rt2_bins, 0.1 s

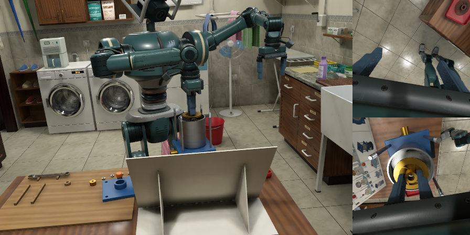R 476 -26 1105, 0 0 -100, -98 20 1, 23. L 395 406 1168, 0 0 -100, 0 -100 0, 110. Base. Camera 1474 -508 1463, -87 37 -33, 41 91 -6

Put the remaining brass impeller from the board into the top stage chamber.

0 128 128 123 128 128 128 255 128 128 128 128 128 128 0 128 128 128
